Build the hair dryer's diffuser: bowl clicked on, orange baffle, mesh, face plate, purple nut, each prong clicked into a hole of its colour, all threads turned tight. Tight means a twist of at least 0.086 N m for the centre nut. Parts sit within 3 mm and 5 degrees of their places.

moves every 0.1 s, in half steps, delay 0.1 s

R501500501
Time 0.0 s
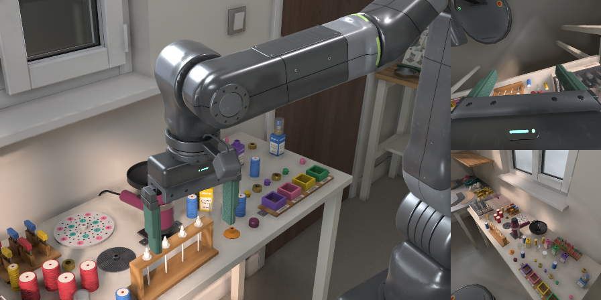C527 R490612398500600500418500442110e575525423

B504500495
R501498501 B514498482
B527496465
B539494450
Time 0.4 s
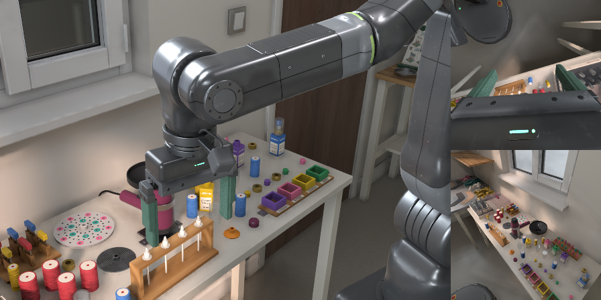C527 R488612405500600501416500445110e573525426

B548492440
B552491435
B550491436
B545492441
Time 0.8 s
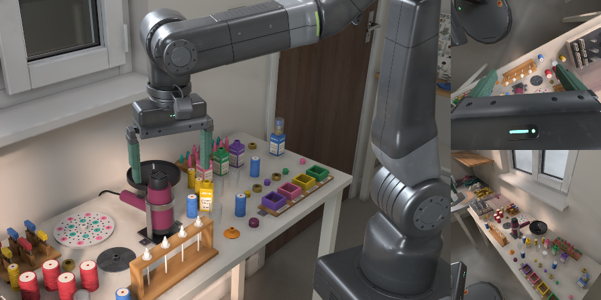C527 R478612447500600500408500461110e567525449

B537493451
B526496466
B513498483
hold
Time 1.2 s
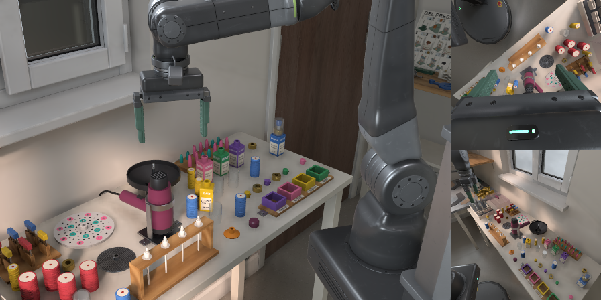C527 R476612477500600500404500474110e564525470

hold
hold
hold
hold
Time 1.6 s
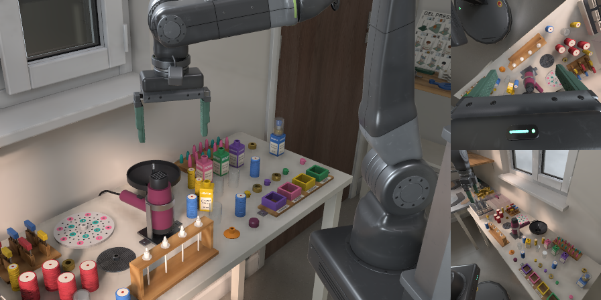C527 R476612476500600500403500474110e564525471

R502504501
R502518501e500518500
R502534501e500536500
R504546502e498544499
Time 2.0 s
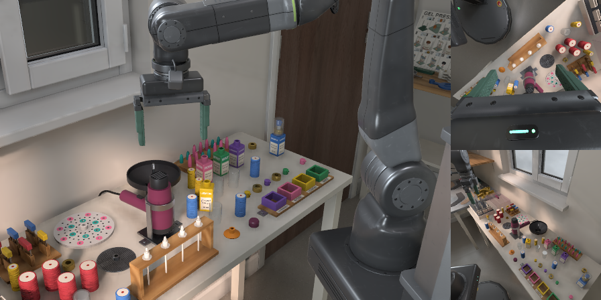C527 R476615476500600500403500474110e564526471

R502550501e496542498
R502544501e498542499
R502540501e500542500
R504540502e500542500
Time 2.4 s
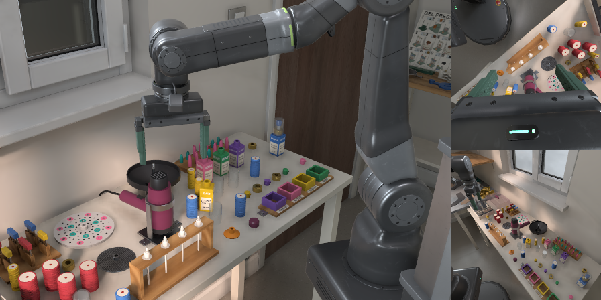C527 R476625476500600500403500474110e564536471

R504540502e500542500
R502536501e502542501
R502524501e504538502
R502510501
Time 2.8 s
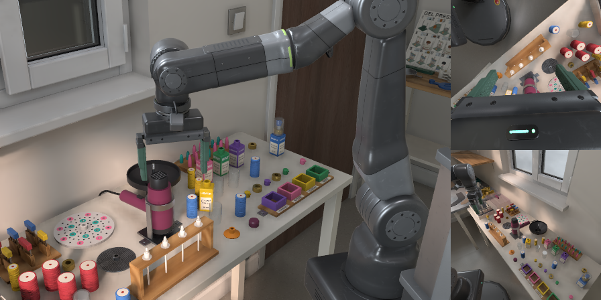C527 R476634476500600500403500474110e564545471

hold
hold
hold
hold
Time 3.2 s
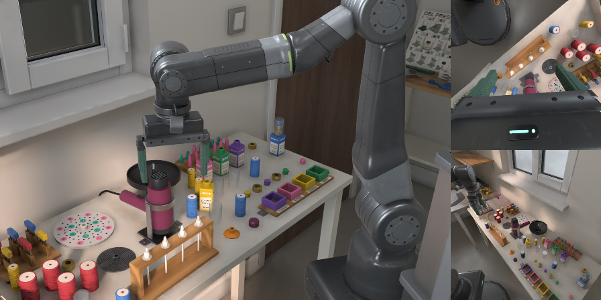C527 R476635476500600500403500474110e564547471

R496506529
R491512557
R485516581
R483518591
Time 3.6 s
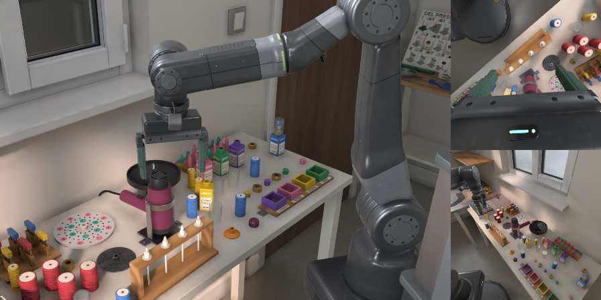C527 R474636484500600500403500474110e562548472

R481522601
R481522605
R480522607
R478522606
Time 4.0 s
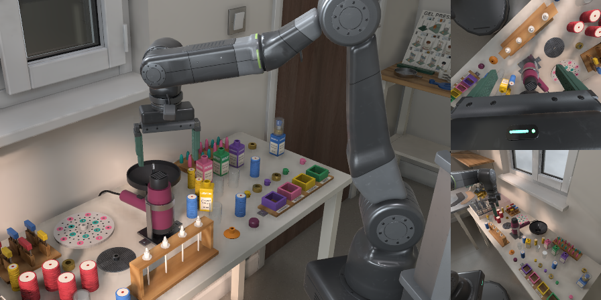C527 R470641506500600500403500474110e554550478

R480522602
R483520595
R485516581
R488514564
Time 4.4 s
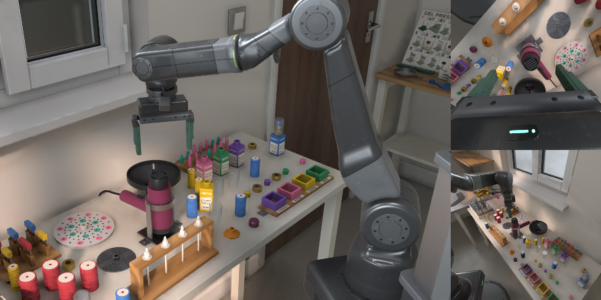C527 R465646528500600499403500474110e544555487

R495508537
hold
hold
hold
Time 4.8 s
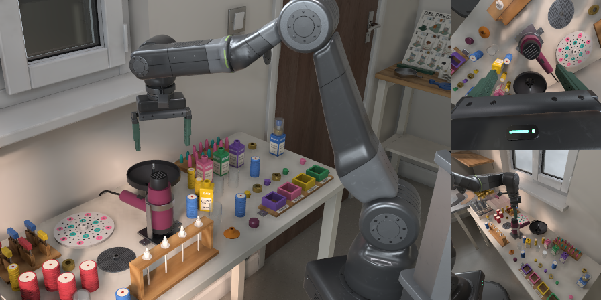C527 R464647535500600500403500474110e540558491

hold
hold
R503498497
hold
R503498497
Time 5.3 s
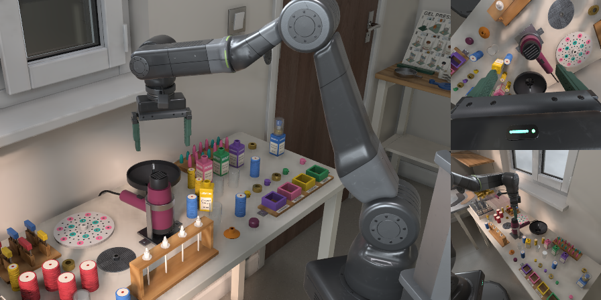C527 R464647534500600500403500474110e540558491

R503498499
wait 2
R497516523502492501460
R489534550505482504460
R482552573507476505460
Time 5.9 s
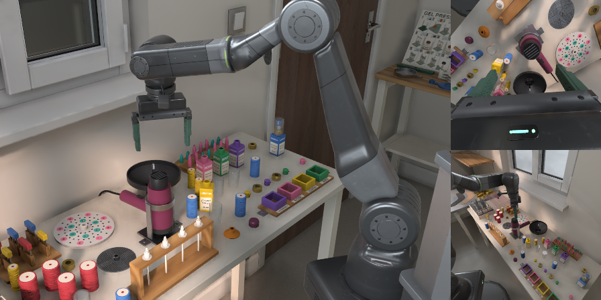C527 R464648536500600501404500472110e539558492

R481558585508472506500
R478564591510468507460
R479564589512464507464
R477562588512466507500
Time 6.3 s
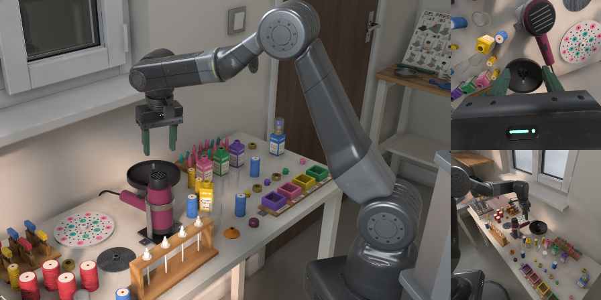C527 R459661553496600505412499452049e531565501

R478560586510468507500
R482550573508474506500
R488536554507480503500
R495516526506488502500
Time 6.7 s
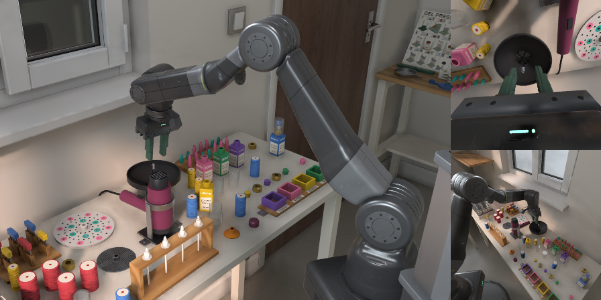C527 R454674572489599510426499433034e523575511

R499504506
hold
hold
R499514502
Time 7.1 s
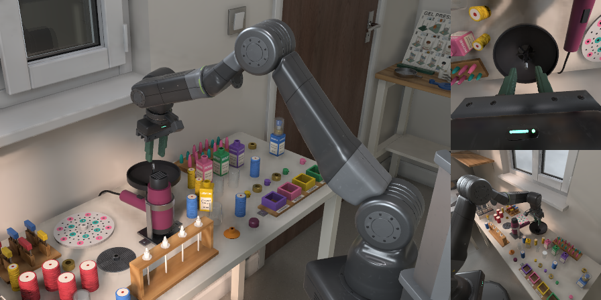C527 R453677575488599512430500429034e522577513

R498532504
R498544506
R496550505
R496552505
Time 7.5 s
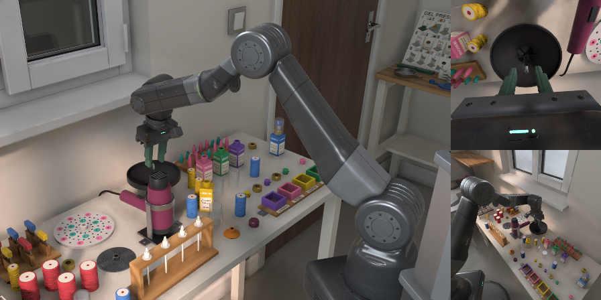C527 R453683576488599512430500429034e520580515

R496548505
R498536504
R499524502
R500510500
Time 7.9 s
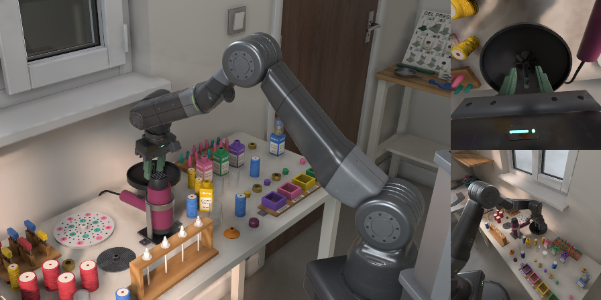C527 R451694577488599512429500429034e516585517

hold
R503498499
hold
R503498499500500500466
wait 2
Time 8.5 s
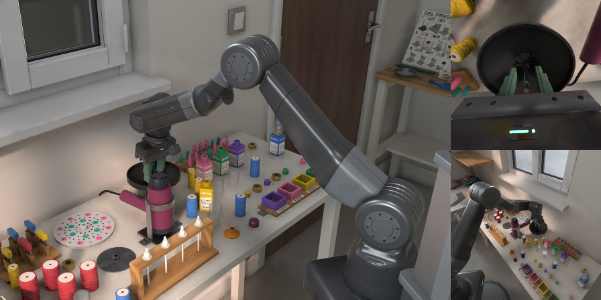C527 R451695578488599512429500429034e515586518

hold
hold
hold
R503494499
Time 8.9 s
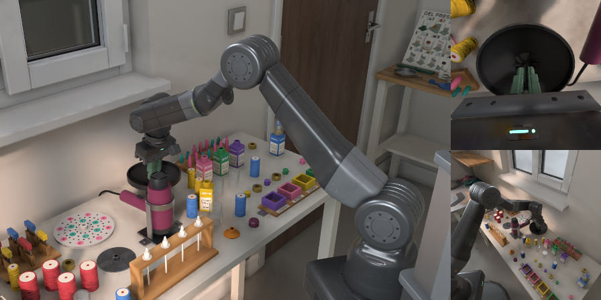C527 R451695577488599512429500429007e515586518

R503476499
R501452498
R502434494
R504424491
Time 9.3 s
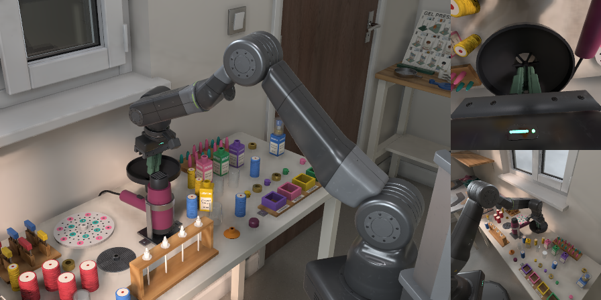C527 R451689577488599512429500429008e516584517

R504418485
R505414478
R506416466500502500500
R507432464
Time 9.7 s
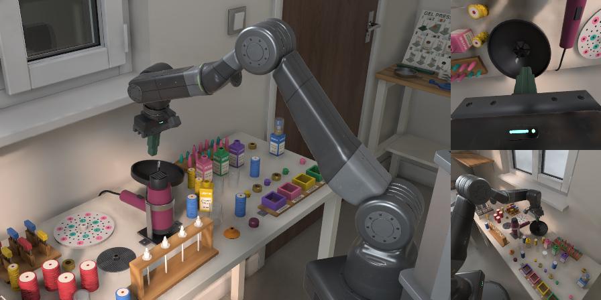C527 R452671574488598512429500429000e522576512

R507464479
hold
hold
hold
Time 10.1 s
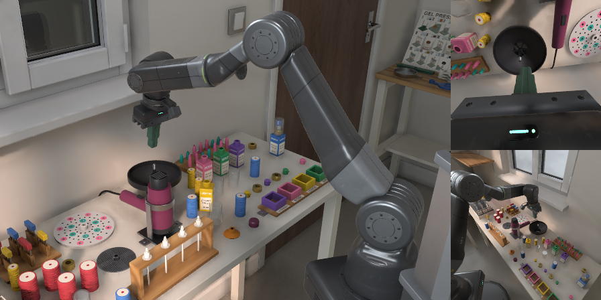C527 R452665570488599512429500430000e526572508

hold
R504508502500500500534
R504518506
R507526509
R506528511
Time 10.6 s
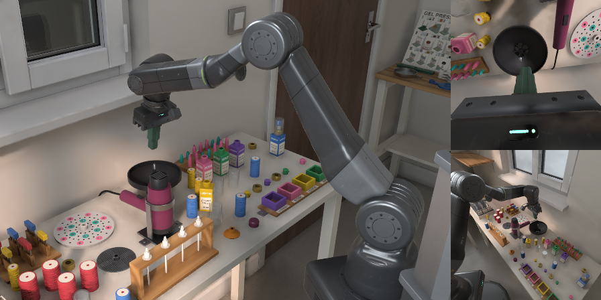C527 R452667571488599512429500430000e525572509

R506528511
R506530511
R507526509
R506520507
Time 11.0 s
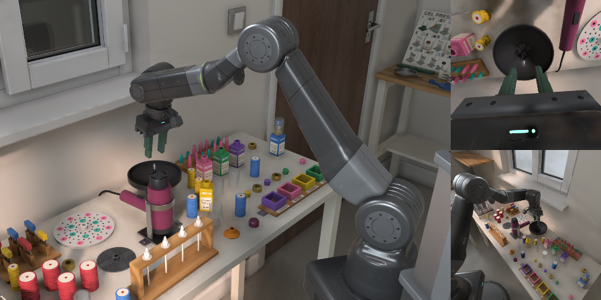C527 R453674573488599512429500430034e523575512

R503510503
R502502501
hold
hold
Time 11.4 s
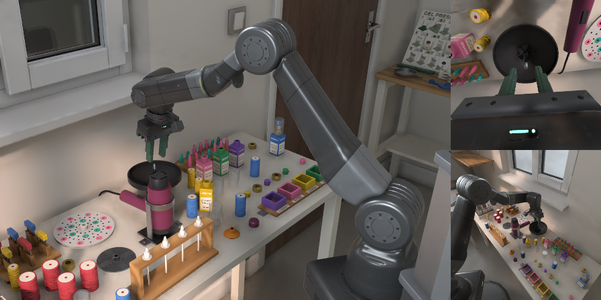C527 R454677575488599512429500430034e522576513

hold
R500514500
R498532504
R496546505
R496550505
R496550505
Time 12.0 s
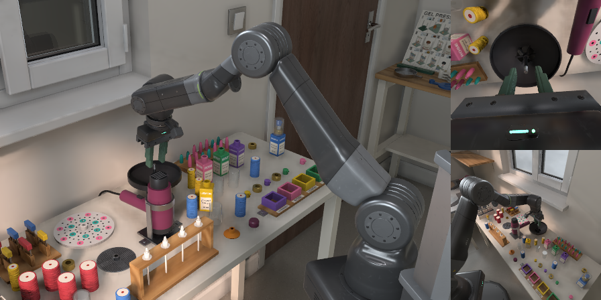C527 R453683575488599512429500430034e520579514

R498548506
R498536506
R499524502
R500510500
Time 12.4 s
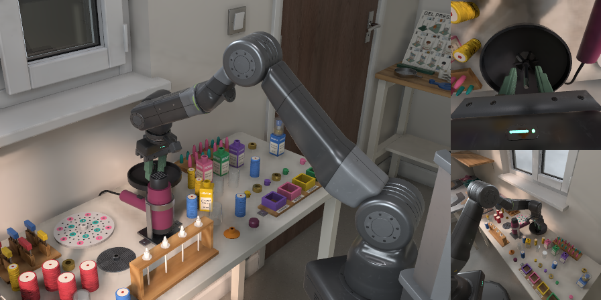C527 R452694577488599512429500430034e516585517

hold
hold
hold
R503498499502500501466
hold
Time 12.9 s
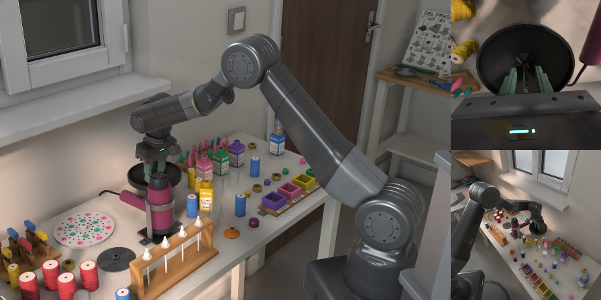C527 R452695577488599512429500430034e515586517

hold
hold
hold
hold
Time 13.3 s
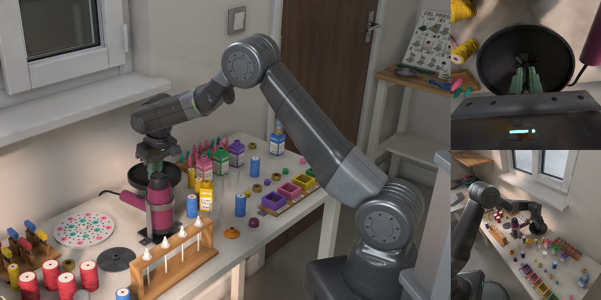C527 R452695577488598513429500430007e515586517

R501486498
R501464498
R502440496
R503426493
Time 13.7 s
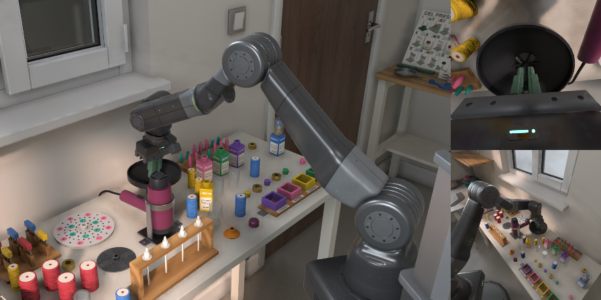C527 R451692577488598513429500430007e516584517

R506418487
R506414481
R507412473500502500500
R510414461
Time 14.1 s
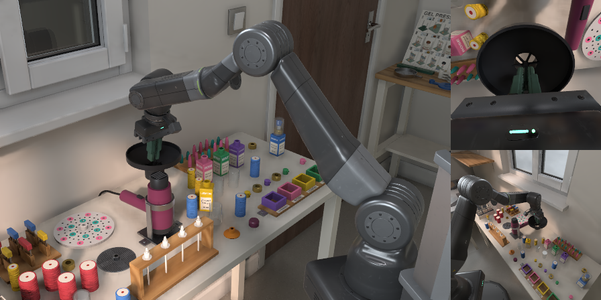C527 R452675575488598513429500430008e522576512

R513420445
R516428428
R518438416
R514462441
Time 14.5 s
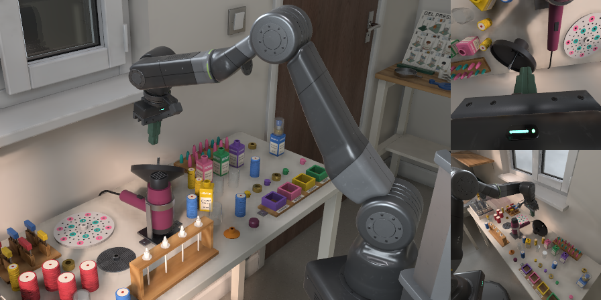C527 R454658563488598513428500430000e530566503

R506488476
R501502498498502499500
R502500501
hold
